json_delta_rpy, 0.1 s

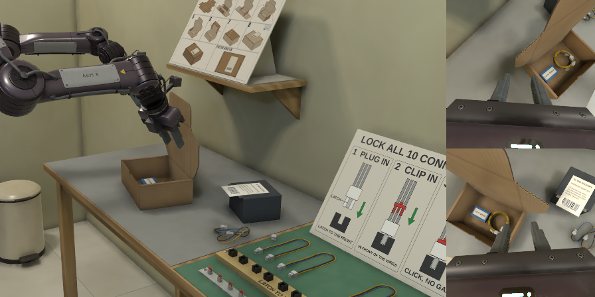R 615 -147 1008, 45 32 -83, 53 -85 -4, 36. L 633 197 1021, 44 -44 -78, -69 -72 2, 37. Base. Camera 180 -1549 1452, 37 88 -30, 93 -38 3

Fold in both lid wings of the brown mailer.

{"right": {"position": {"x": 12.0, "y": -16.3, "z": 2.7}, "rotation": {"roll": 0.5, "pitch": -1.8, "yaw": 5.1}}, "left": {"position": {"x": 2.8, "y": -1.3, "z": -0.6}, "rotation": {"roll": -0.1, "pitch": -0.2, "yaw": -0.5}}}
